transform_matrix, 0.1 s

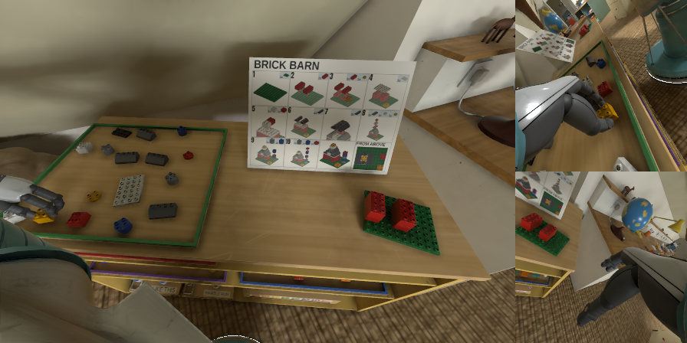R 455 -354 199, 0 0 -100, 100 0 0, 96, tips 15 -12 123, 21 106 124, 4 106 125. L 156 598 38, 0 0 -100, -67 74 0, 25, tips 15 -27 124, 20 -67 125, 3 -67 125. Base. Head 32 49. Camera 230 42 455, 56 35 -76, 53 -85 0
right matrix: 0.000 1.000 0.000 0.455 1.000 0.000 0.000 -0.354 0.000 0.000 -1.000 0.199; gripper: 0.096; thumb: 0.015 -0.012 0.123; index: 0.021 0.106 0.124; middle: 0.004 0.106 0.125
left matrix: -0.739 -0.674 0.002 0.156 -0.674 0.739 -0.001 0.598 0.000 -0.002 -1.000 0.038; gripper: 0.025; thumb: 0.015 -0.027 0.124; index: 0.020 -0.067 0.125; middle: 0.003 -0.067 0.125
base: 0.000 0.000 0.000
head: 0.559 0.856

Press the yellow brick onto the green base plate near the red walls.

right matrix: 0.000 1.000 0.000 0.455 1.000 0.000 0.000 -0.355 0.000 0.000 -1.000 0.199
left matrix: -0.748 -0.664 0.001 0.171 -0.664 0.748 -0.002 0.579 0.000 -0.002 -1.000 0.062; gripper: 0.011; thumb: 0.019 -0.059 0.111; index: 0.020 -0.045 0.117; middle: 0.004 -0.056 0.121
